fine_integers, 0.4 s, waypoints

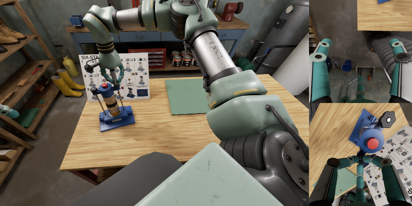R 574 -161 272, 0 0 -100, 96 -27 1, 15, tips 0 -15 144, 14 8 145, -15 7 145. L 438 216 395, 0 0 -100, 0 -100 0, 142, tips 0 82 147, 71 -41 147, -71 -41 147. Base. Head -35 48. Camera 91 -44 640, 55 -38 -74, -57 -82 0
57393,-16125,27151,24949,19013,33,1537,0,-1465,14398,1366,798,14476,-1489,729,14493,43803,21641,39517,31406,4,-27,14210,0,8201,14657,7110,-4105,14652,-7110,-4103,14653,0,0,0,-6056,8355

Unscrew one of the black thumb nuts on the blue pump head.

57319,-16176,27086,28604,12904,-30,4116,0,-2883,14685,2386,1388,14659,-2452,1417,14659,43829,21590,39518,31412,1,-41,14210,0,8202,14656,7110,-4105,14652,-7110,-4103,14653,-2,-4,-2,-6054,8354
